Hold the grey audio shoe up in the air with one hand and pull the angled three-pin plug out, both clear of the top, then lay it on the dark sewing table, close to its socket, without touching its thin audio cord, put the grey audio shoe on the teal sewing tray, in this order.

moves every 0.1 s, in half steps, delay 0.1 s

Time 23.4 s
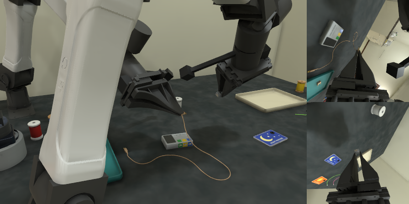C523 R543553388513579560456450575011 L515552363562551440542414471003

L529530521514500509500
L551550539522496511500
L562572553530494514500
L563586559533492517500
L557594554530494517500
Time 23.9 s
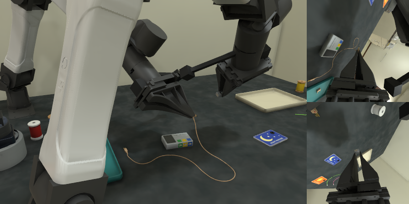C523 R543553388513579560456450575011 L525558368561558446547419465003

L540590540523498513500
L522580523514502509500
L507564513506502508500
L499550507502500507500
L491542505501500511500
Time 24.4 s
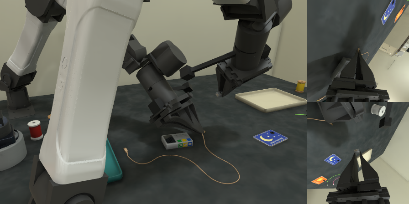C523 R543553388513579560456450575011 L530573374557567453553426459003

L483538505501498514500
L481534505501498514500
L479534504
hold
L481532505501498514500
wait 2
L489520504501500508500
L493510502502500504511
L494508501500500503500
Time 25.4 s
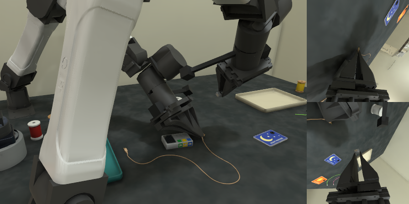C523 R543553388513579560456450575011 L530573374557567453553426459012

hold
hold
hold
hold
hold
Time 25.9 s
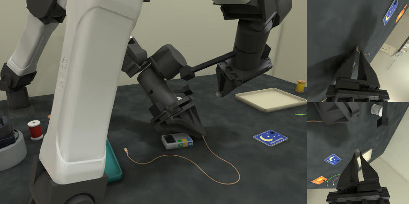C523 R543553388513579560456450575011 L531573373558566453552425459013

hold
hold
hold
hold
hold
